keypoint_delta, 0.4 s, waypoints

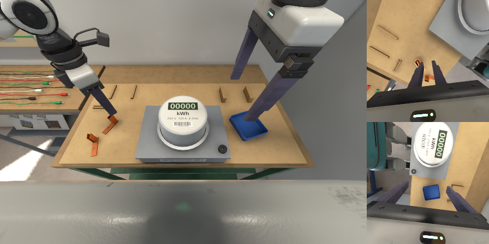R 146 214 221, -1 100 1, -1 -1 100, 128. L -254 329 268, 0 100 -1, 67 -1 -75, 28. Base. Head 0 57. Camera 474, 0 84 54, 100 0 0

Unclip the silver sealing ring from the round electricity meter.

R500500500 L449562526510501514489500486 B500500500 E500499
